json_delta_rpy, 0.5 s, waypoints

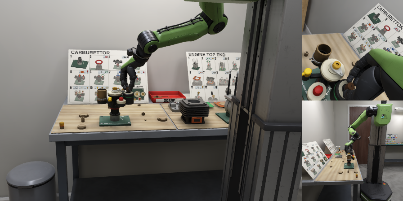R 290 -405 150, 0 1 -100, 61 -79 -1, 16, tips 18 31 124, 23 61 125, 7 62 124, -10 41 58. Base. Camera 220 719 414, -2 -96 -27, -100 1 4

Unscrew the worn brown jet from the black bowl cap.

{"arm": {"position": {"x": 1.9, "y": -0.6, "z": -0.8}, "rotation": {"roll": 2.1, "pitch": 1.0, "yaw": -56.1}, "grip": 0.20, "thumb": {"thumb_x": -2.7, "thumb_y": -1.0, "thumb_z": 1.0}, "index": {"index_x": 0.0, "index_y": 2.7, "index_z": 1.0}, "middle": {"middle_x": 0.0, "middle_y": 1.2, "middle_z": 1.0}, "ring": {"ring_x": 0.1, "ring_y": -1.2, "ring_z": 8.0}}}
